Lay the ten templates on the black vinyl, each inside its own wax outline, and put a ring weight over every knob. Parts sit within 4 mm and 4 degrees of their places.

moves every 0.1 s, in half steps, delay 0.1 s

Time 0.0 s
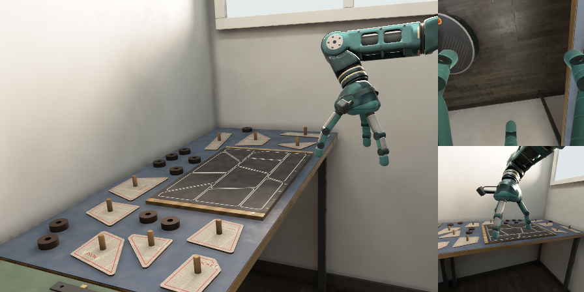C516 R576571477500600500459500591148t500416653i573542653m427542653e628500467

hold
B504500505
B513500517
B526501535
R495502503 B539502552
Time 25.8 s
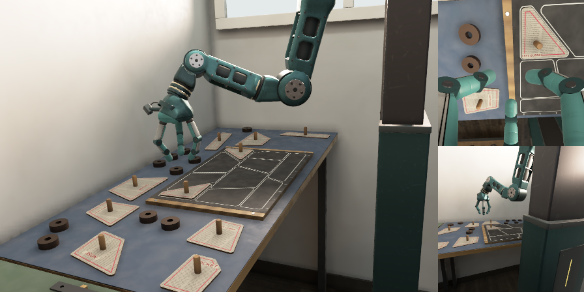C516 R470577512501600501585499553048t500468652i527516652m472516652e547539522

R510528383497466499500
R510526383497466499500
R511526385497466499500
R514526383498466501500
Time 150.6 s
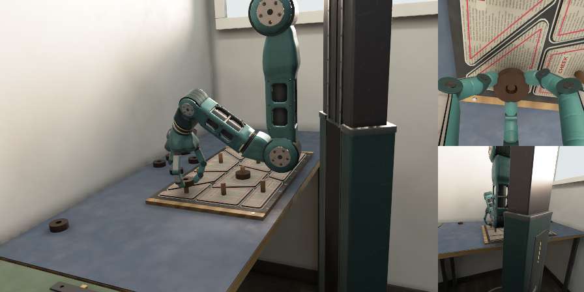C516 R469604530500600500568500426039t500472651i524514652m476514652e537577501

R500518500i467480479m534485480
R500510500t501525488i467480479m534485480
Rt501525488i467480479m534485480
Rt501525488i467480479m534485480
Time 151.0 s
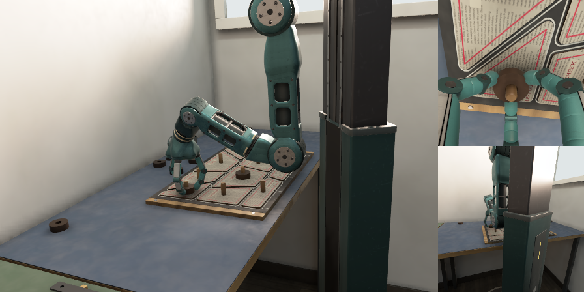C516 R469608530500600500568500426039t500472651i524514652m476514652e540577500

Rt501525488i467480478m534485479
Rt501525488i467480478m534485479
R500500500t500519491i474484485m527488486
R500502500t500507498i491494497m510496497
Rt500499500i500500501m499500500
Rt500499500i501501500
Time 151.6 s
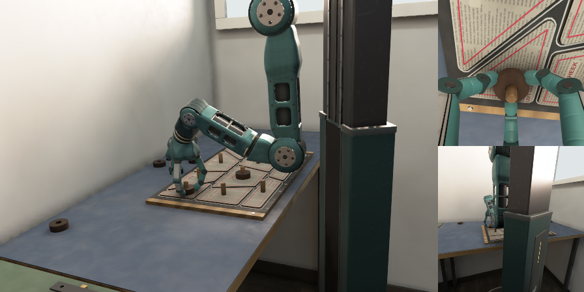C516 R469609530500600500568500426040t500472652i524514652m476514652e540577500

Rt500499500i501501500m499501500
Rt500498500i501501500m499501500
Rt500494500i505503500m495503500
R500488500t500490500i509505499m492505500
R499470498t500493500i507504499
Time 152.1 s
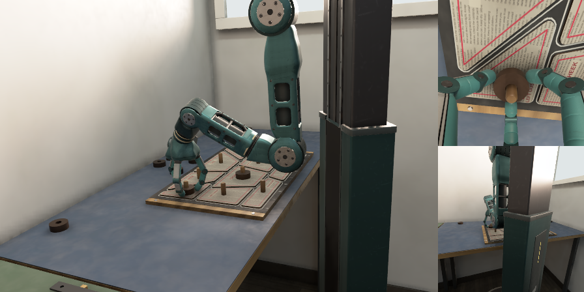C516 R469609530500600500568500426050t500466652i529517653m471516652e540577500

R485444495i504502500
R470428490501500502500
R448432481
R428448472498500501500
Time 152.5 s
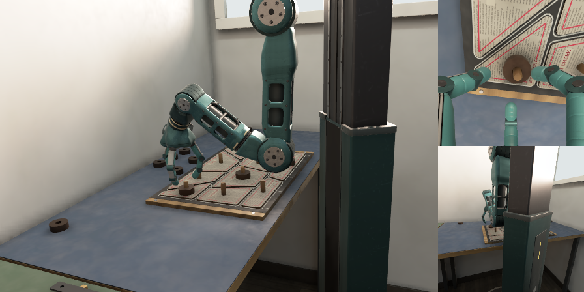C516 R465597529499600501568502426062t500461652i534520652m466520652e533577502

R411468464
R402484460
R397498456
R398504453499500498500
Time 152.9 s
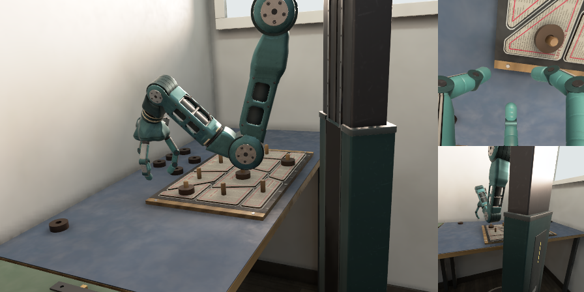C516 R447591522499600500568501426063t500461652i534520652m466520652e514574504

R399508452
R399510452
R400510449
R400510449
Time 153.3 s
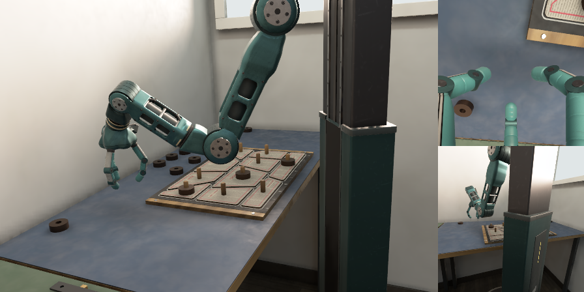C516 R426593512501600500568500426063t500461652i534520652m466520652e497569501

R402510448
R402510448
R403514447501502502500
R406522448
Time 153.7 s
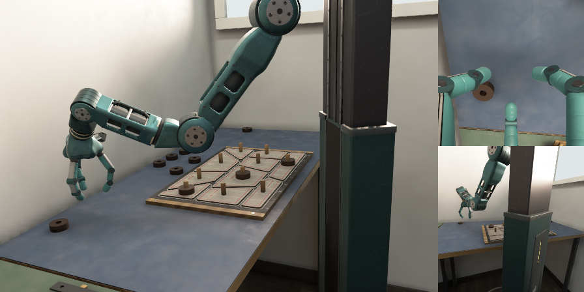C516 R406595501501600500568500426062t500461652i534520652m466520652e482559496

R420538456
R437550464
R459548476
R477536486
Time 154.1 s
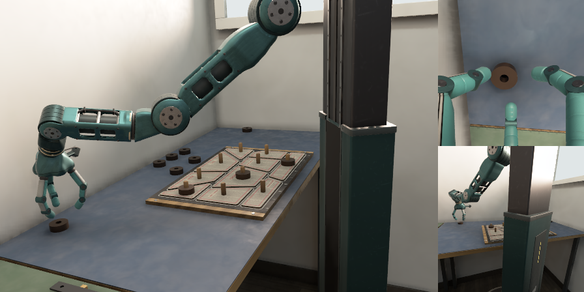C516 R391603492501600501567500426062t500461652i534520652m466520652e468545490

R491520494
R497508499498500501500
R500502500498500501500
hold
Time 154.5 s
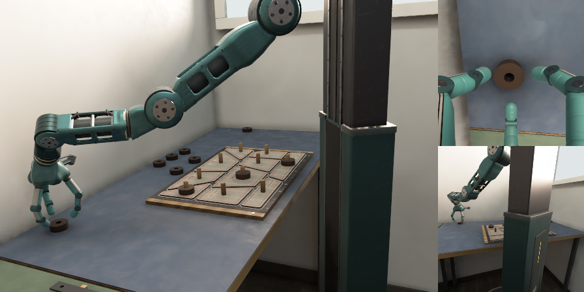C516 R389607491500600500567500426062t500461652i534520652m466520652e465541489

hold
R499512506t500502500i498499500m502499500
R498522508t500504500i496498500m504498500
R497528507i496498500
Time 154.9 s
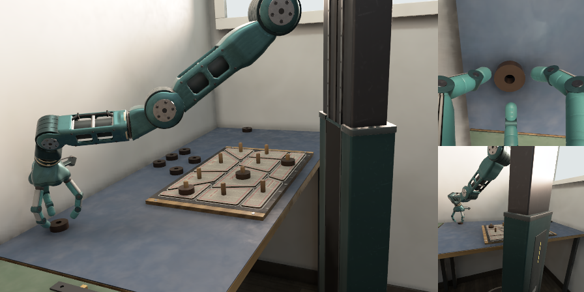C516 R389607491500600500567500426062t500461652i534520652m466520652e465541489

R499526503t500504500i496498500m504498500
R500518500t500504500i496498500m504498500
Rt500504500i496498500m504498500
Rt500504500i496498500m504498500
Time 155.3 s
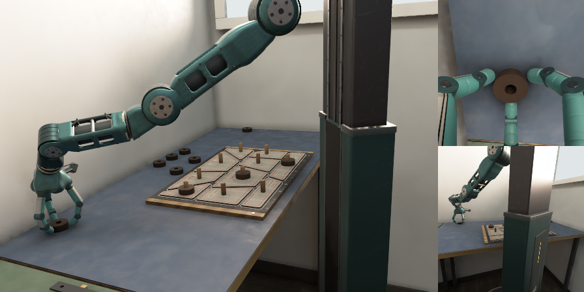C516 R389613492500600500567500426051t500466652i529517652m470517652e464539490

Rt500504500i496498500m504498500
Rt500504500i496498500m504498500
Rt500504500i501500500m501500500
Rt500508497i487493495m512493495
R500500500t500518492i474485486m524486487
R500498500t500526487i465480478m534481479
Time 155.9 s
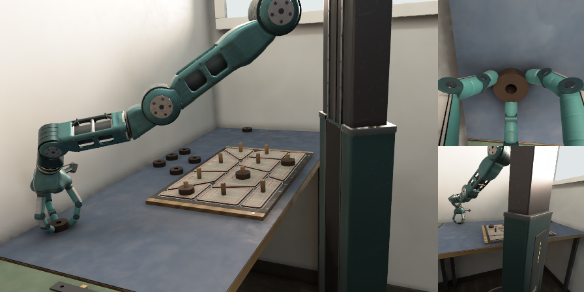C516 R389613492500600500567500426042t500472652i526515653m474515652e464539490

R500492500i467481479
R501480502
R503466505500502500500
R511442514500506500500
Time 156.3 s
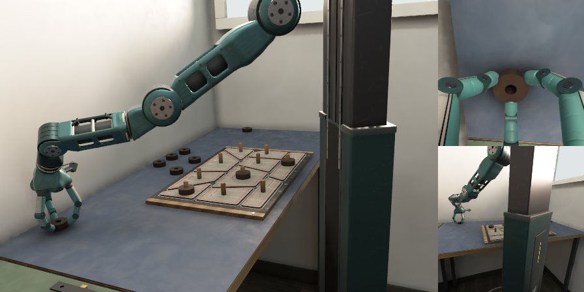C516 R389611492500600500567500426039t500473651i525514652m476514651e464540490

R523424526500508500500
R543428542500510500500
R558446556500512500500
R574468569499512498500
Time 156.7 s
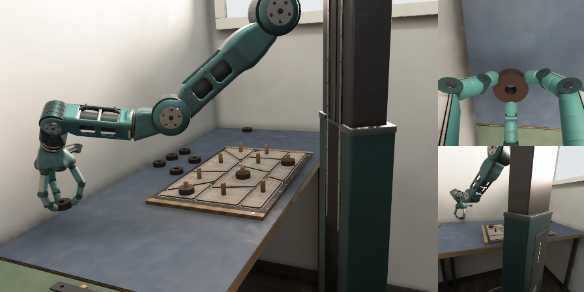C516 R393598497499600500563500422039t500473651i524514652m476514651e470547492

R583480576501512497500
R589490579501512497500
R589494579499512498500
R591498578499512498500
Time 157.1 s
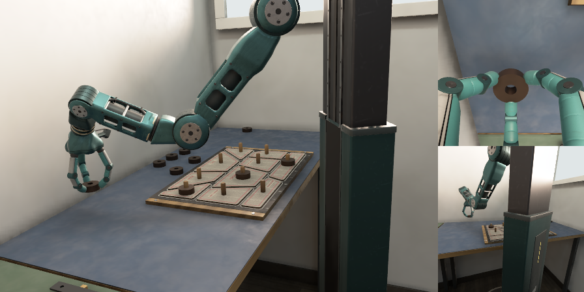C516 R409593511500600500556500417039t500473651i524514652m476514651e481559499

R593498577502510499500
R593498574502510499500
R594496571500510500500
R596496570500512500500
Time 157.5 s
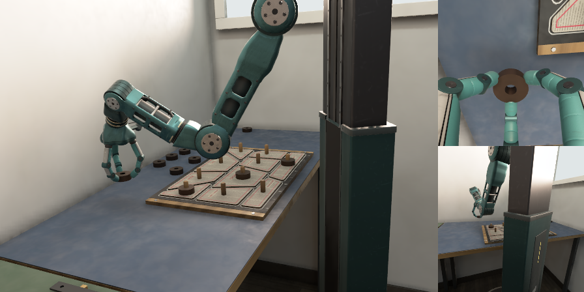C516 R426593525500600500551500414039t500473651i524514652m476514651e494567506

R597496569502512499500
R596496567501512497500
R598496566502510499500
R599500563502510499500
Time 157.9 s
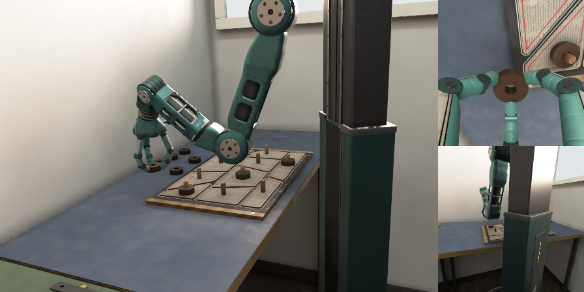C516 R445592539499600500543500410039t500473651i524514652m476514651e507572510

R600504562502512499500
R595510558502512499500
R587516549502510499500
R564522535502508499500
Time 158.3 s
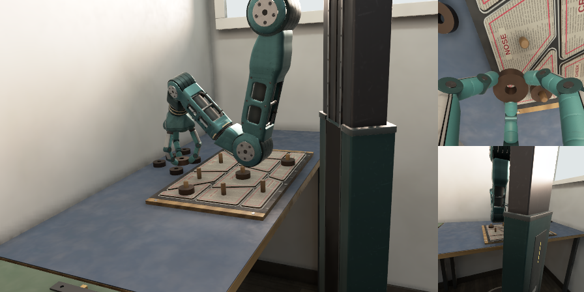C516 R468593554499600500535500406039t500473651i524514652m476514651e520575510

R539520521
R517512508499502498500
hold
hold
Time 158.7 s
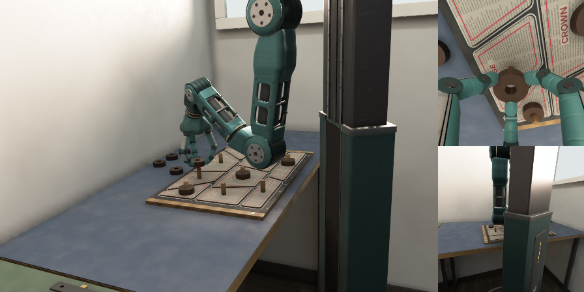C516 R478597559500600500532500405039t500473651i524514652m476514651e526576508

hold
R501502502
R501508502
R503514501
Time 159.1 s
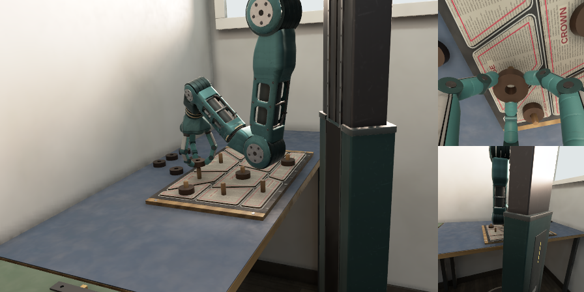C516 R478597559500600500532500405039t500473651i524514652m476514651e526576508

R500518500
R500528500i467482480m532482480
R500536500
R502536499
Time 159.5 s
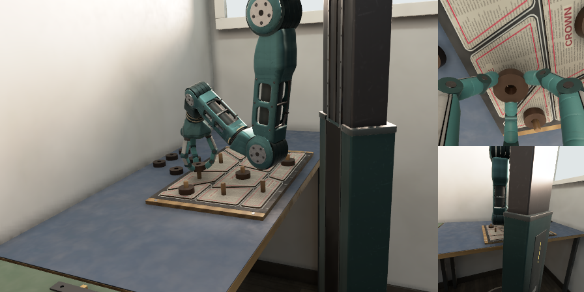C516 R478602559500600500531500405039t500473651i524514652m476514651e528576507

R502528499
R500518500
R500510500
hold
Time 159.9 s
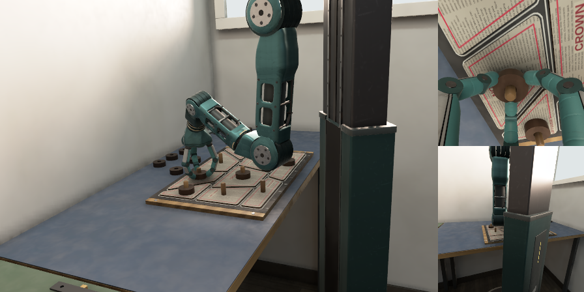C516 R478608559500600500531499405039t500473651i524514652m476514651e530577505

R500500500i467482480
Ri467482480
Ri467483480
R500500500t500519492i474486487m525486487
Rt500507498i491495497m509495497
R500502500t500499500i501500500m499500500
Rt500499500
Rt500498500i501501500m499501500
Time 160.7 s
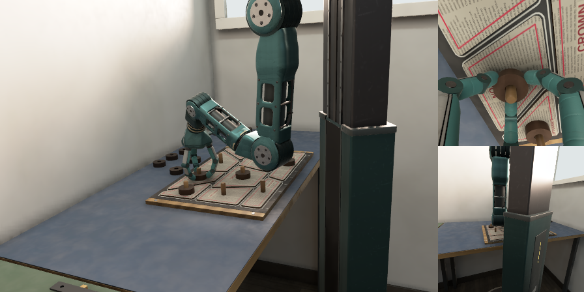C516 R478608559500600500532500405043t500471652i526515652m474515652e530577504

Rt500498500i501501500m499501500
R500500500t500494500i505503500m495503500
R500486500t500491500i508505500m492505500
R498468501i507504500m494504500
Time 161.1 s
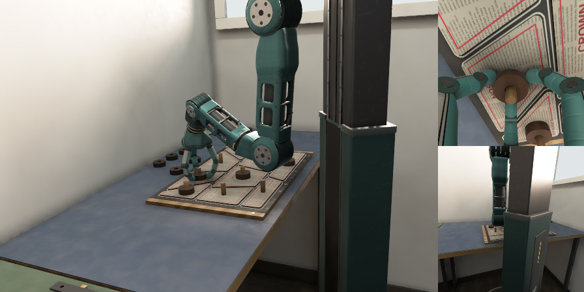C516 R478609559500600500531500405050t500467652i529517652m471517652e531577504

R490444511503502501500i504502500
R480426524
R464428541501504502500
R453444557501504502500
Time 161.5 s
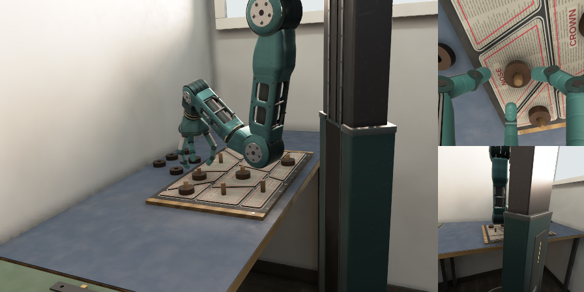C516 R475596563500600501530501405062t500461652i534520652m466520652e525576509

R441470572500506500500
R434488584500506500500
R430502588500506500500
R431510590500506500500
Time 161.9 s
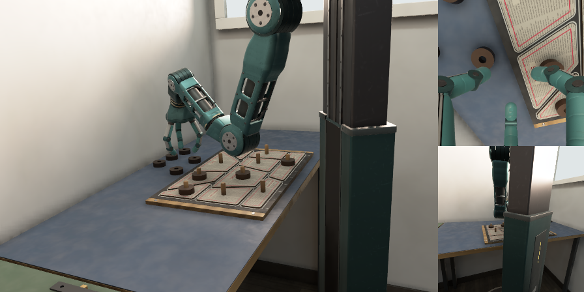C516 R465591575499600501527501404062t500461652i534520652m466520652e510571522

R431514590501508502500
R430516588501508502500
R434520586503508501500
R438526581503506501500
